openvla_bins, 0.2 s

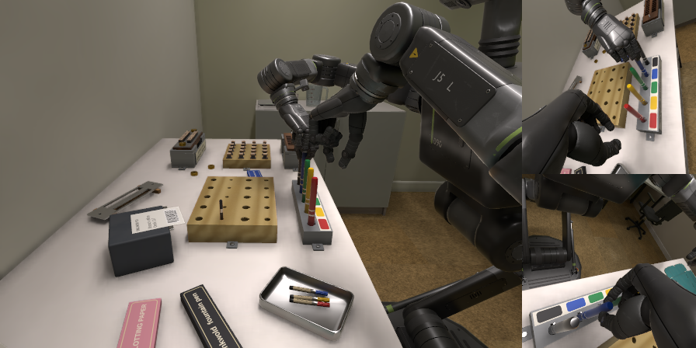R 115 -48 788, -1 92 39, 67 30 -68, 2, tips 14 35 124, 16 60 125, 7 44 71, -10 40 63, -21 40 56. L 137 -29 537, -1 92 38, 57 32 -75, 6, tips 15 -32 125, 15 -61 125, 7 -44 75, -9 -41 66, -21 -39 60. Base. Camera 402, 1 -92 -39

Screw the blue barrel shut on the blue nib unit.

128 128 128 127 206 160 0 128 128 128 128 128 128 128 128 127 128 128 127 128 128 127 128 128 128 128 128 128 15 128 128 128 128 128 128 128 128 128 128 128 128 128 128 128 128 128 128
